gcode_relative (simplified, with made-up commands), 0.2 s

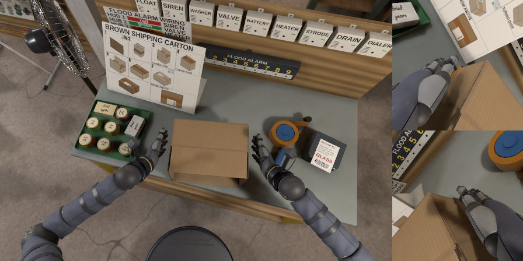R 516 -173 150, 33 90 -28, 68 -44 -60, 30, tips 55 104 75, 26 144 97, 5 154 102, -17 145 98, -40 123 86. L 519 44 150, 30 -91 -28, -69 -41 59, 30, tips 56 -104 74, 27 -143 97, 4 -153 102, -18 -145 98, -40 -124 84. Base. Camera 242 -37 992, 37 3 -93, 5 -100 -1

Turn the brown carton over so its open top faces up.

T1 G91 G1 X-12.1 Y2.5 Z-5.5 A-0.2 B-12.4 C0.3 S30.0
T1 M100 (little) 0.0 0.2 -1.2
T2 G91 G1 X-11.4 Y-1.4 Z-5.6 A-0.2 B-12.5 C0.2 S29.8
